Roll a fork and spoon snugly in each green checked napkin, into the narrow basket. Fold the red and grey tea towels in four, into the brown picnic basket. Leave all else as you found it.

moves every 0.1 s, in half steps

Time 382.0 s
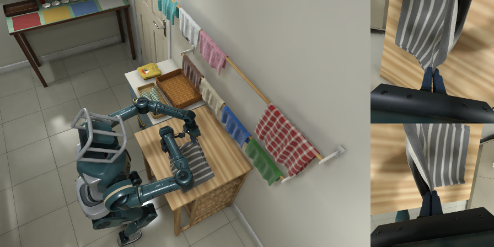C554 R493846434516597482563476426002e510790374 L526848462516597482437524574005e447801498

R517458478493474491500e492456486 L490458503493474491504
R521448474493476491500e489446477 L488450504492476493504
R521442472493474491500e485436473 L485442505490476492500
R521440474492474493500e481436471 L481440506491474490500
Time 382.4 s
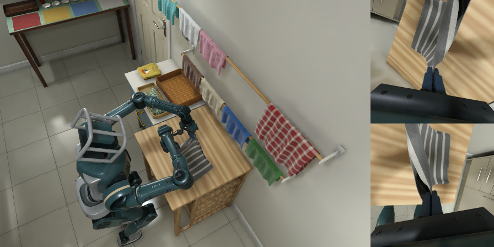C554 R497834429527594481575467442002e508779370 L523836463527594480426533558003e442797504

R520438475490474492500e482448474 L481438506493474491500
R518442481491476490500e481454478 L480442508492476493500
R515448489493476491500e479454482 L482450508492476493500
R513452494493476489500e480458486 L482454508493476489500
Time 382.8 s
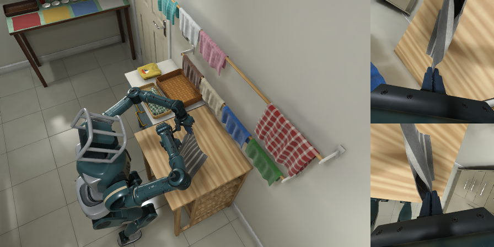C554 R500822425536591482581459459002e504768365 L519824464536591481419541541003e436792510

R511458500496476488500e477460487 L482456508497476486500
R512460502497476486500e474458488 L481460512497476486500
R512460502497476486500e479466488 L479462511497476486500
R511462504497476486500e485478488 L479462511497478486500
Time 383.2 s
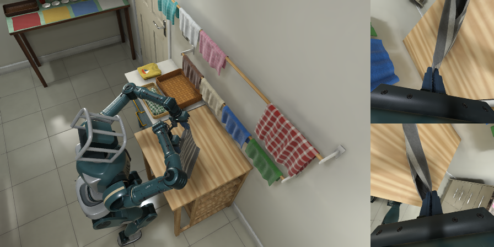C554 R503814425548587487583450475002e499760362 L515816466549586487418550526003e429788515

R513462505497476486500 L478462513497478486500
R515462506497478484500 L475462514497476486500
R515462506497478484500 L475464514497476486500
R514464507497476486500 L476464512496478488500
